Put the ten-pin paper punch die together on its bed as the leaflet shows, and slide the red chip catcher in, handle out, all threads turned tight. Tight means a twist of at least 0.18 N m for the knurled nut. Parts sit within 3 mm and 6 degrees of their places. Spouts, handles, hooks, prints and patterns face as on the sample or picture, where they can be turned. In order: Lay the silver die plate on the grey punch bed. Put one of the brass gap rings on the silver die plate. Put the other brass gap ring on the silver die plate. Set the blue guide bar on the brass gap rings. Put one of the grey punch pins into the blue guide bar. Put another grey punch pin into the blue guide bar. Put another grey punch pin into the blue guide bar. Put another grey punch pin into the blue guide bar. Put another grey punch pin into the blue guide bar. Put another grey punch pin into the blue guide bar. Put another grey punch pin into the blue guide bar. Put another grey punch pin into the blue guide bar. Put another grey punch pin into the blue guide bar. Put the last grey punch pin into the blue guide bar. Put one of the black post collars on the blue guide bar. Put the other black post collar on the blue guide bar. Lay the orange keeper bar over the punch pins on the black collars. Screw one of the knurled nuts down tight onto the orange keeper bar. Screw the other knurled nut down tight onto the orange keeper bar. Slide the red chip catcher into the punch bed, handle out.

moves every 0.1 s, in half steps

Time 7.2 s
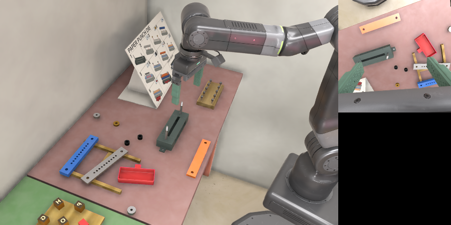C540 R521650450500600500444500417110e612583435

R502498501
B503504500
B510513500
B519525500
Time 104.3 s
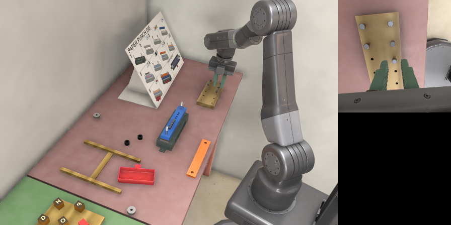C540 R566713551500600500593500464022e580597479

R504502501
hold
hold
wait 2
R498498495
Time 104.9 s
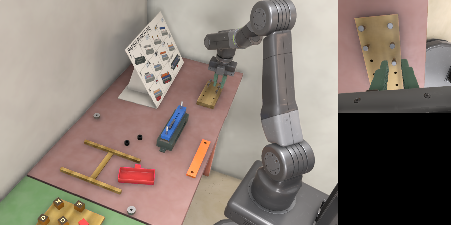C540 R567714551500600500593500464022e580598479

hold
hold
hold
R499506496
R498514495
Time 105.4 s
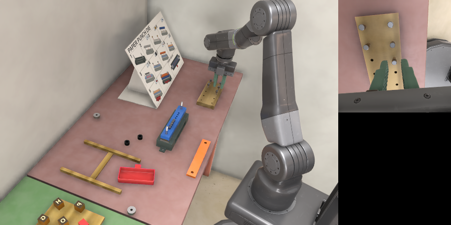C540 R566714551500600500593500464022e579598479

R498524495
R497526497
R499522497
R499514497
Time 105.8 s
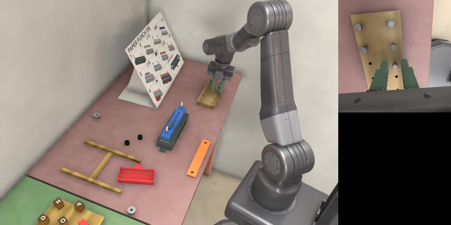C540 R566719550500600500593500464022e578600481

hold
hold
R501498496500500500478
hold
hold
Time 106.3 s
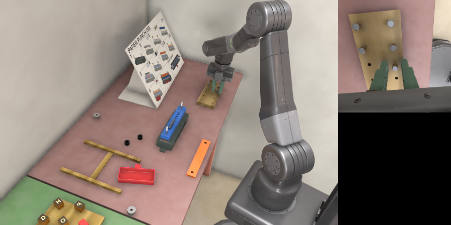C540 R566720550500600500593500464022e578600482

hold
hold
hold
R501494498
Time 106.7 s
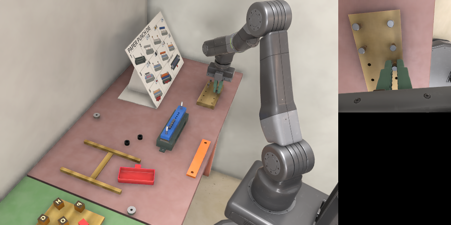C540 R566720550500600500593500464008e578600482

R501482498
R501466498
R499448496
R495440490
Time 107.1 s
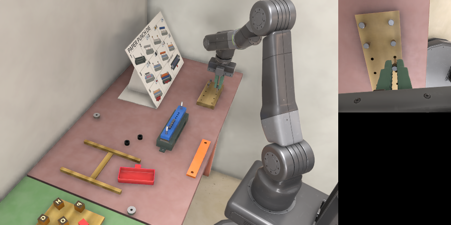C540 R565712550500600500593500464008e579598479

R477446469
R458458447
R443468427
R438474418
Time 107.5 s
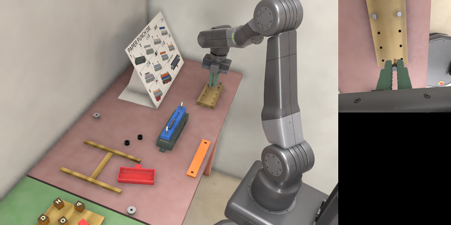C540 R558705540500600500593500464008e579592468

R435478415
R435482415
R435484415
R433484414
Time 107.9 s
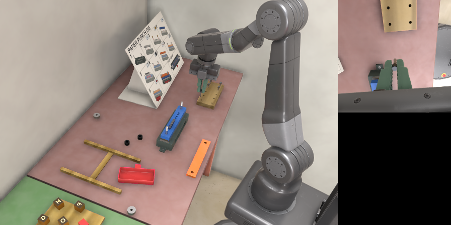C540 R542700520500600500593500464008e577588455

R433486414
R433490414
R435494415
R435498415
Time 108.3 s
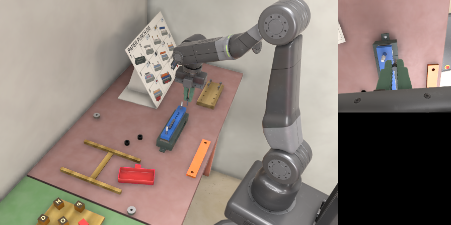C540 R529699504500600500593500464008e576585446

R439506421
R446516432
R467524456
R485528482
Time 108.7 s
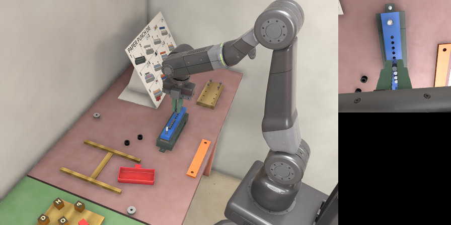C540 R518703490500600500593500464008e572586441

R499518497
hold
R503498499
hold
hold
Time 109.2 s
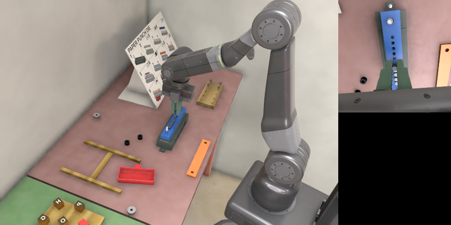C540 R518704490500600500593500464008e570586442

hold
R502500501
hold
R502500501
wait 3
R501502498
R501504498
R501508498
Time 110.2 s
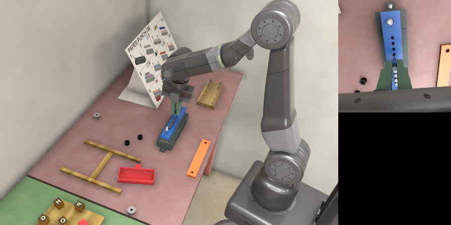C540 R518705490500600500593500464008e570586442

R501510498
R501510498
R501512498
R503512499
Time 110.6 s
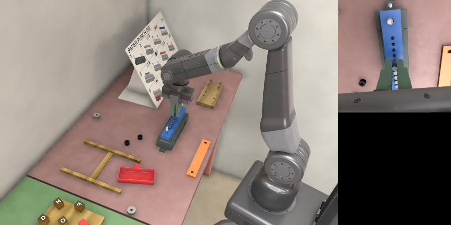C540 R518707490500600500593500464008e568587443

R503510499
R502510501
R503510499
R503510499
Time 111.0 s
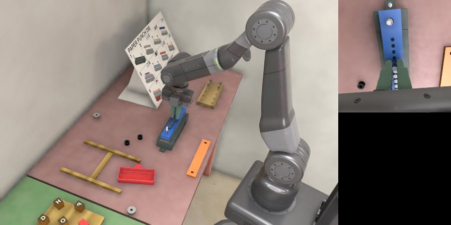C540 R518710490500600500593500464008e567588444

R503510499
R503512499
R503508499
R503504499
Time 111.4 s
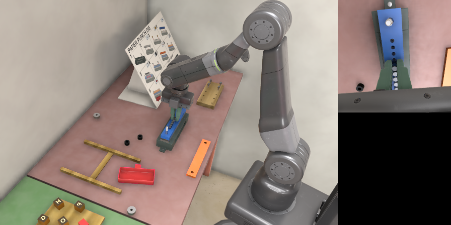C540 R518712490500600500593500464008e566588445

hold
hold
R503500499500500500514
hold
hold
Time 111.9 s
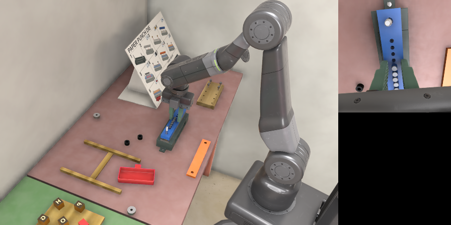C540 R518712490500600500593500464021e566588445

hold
R500490500
R502472501
R510456514
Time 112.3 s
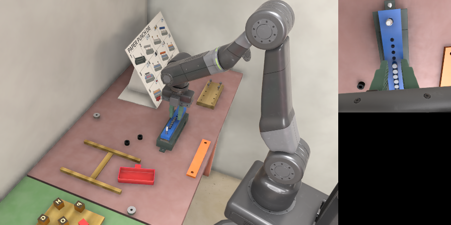C540 R518709490500600500593500464022e567588444

R526444541
R539450569
R549470588
R555492596
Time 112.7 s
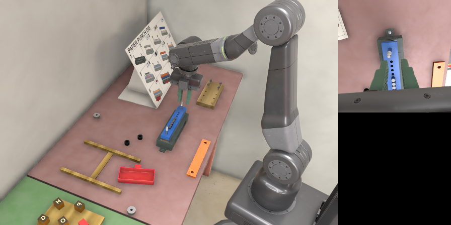C540 R525701503499600500593500464022e573586447

R556504599
R556512599
R555516596
R555520596
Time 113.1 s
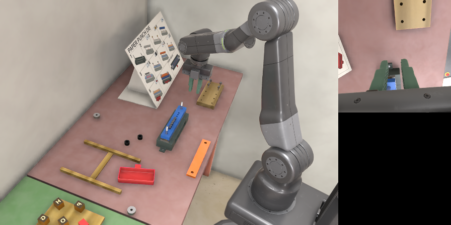C540 R537703524499600499593500464022e573590459

R555522596
R555524596
R554524594
R554526592
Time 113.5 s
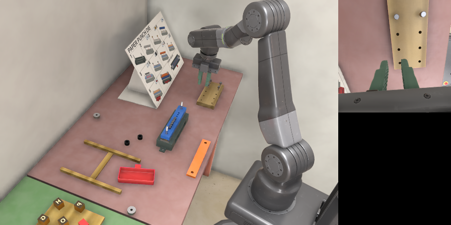C540 R549709548499600499593500464022e573596473

R552526591
R544522578
R532516554
R518508528
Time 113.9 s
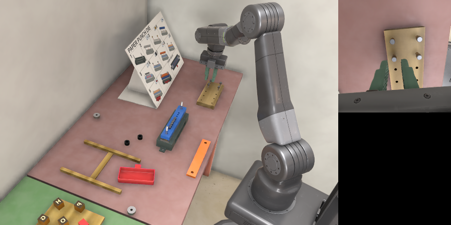C540 R558713563499600499593500464022e575604486

R507502509
hold
hold
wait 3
R498496495
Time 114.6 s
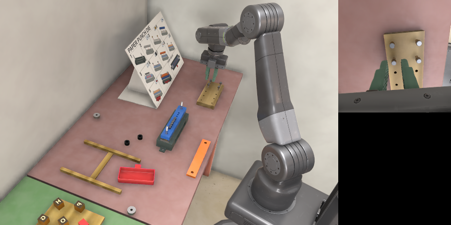C540 R558714563500600500593500464022e575605487

hold
hold
hold
R499508497
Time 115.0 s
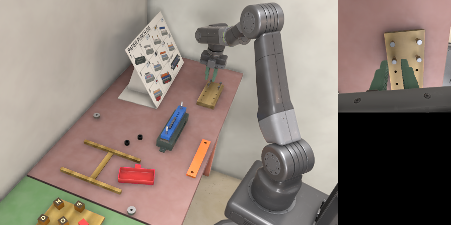C540 R558713563500600500593500464022e575605487

R499516497
R499524496
R499526496
R499522497
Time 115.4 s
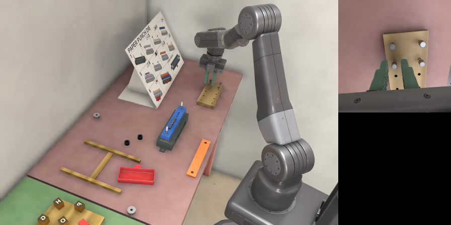C540 R558719563500600500593500464022e574606489

R499514497
hold
hold
R501498498500500500478
hold
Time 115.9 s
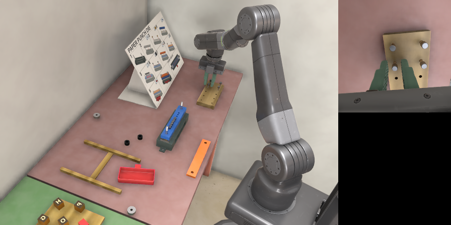C540 R557720563500600500593500464022e573607489

hold
hold
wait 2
R501496498
R501482498
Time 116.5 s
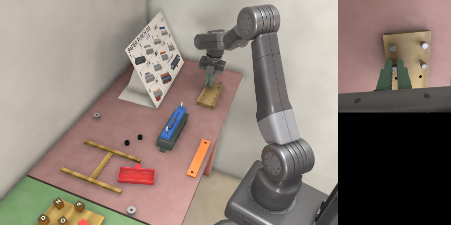C540 R558720563500600500593500464008e573607489

R501466498
R499452496
R498444493
R488448474
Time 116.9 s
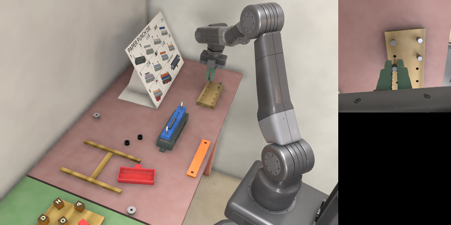C540 R557711563500600500593500464008e575604486

R474458453
R462464429
R456466416
R453468411
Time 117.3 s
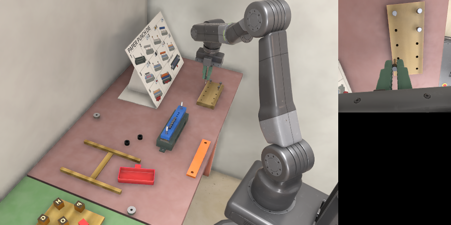C540 R550703549500600500593500464008e574596474

R451472410
R451474410
R452474408
R452478408
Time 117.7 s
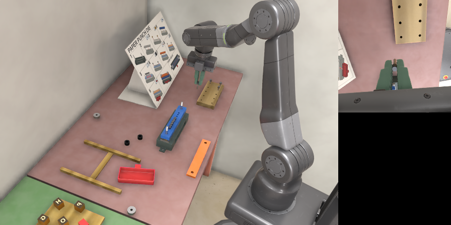C540 R540698530500600500593500464008e574590460

R450480408
R449484410
R450488408
R452496408
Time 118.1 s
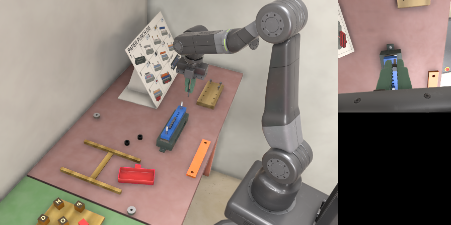C540 R529695511500600500593500464008e575586448

R453504411
R458524421
R466540435
R480544461
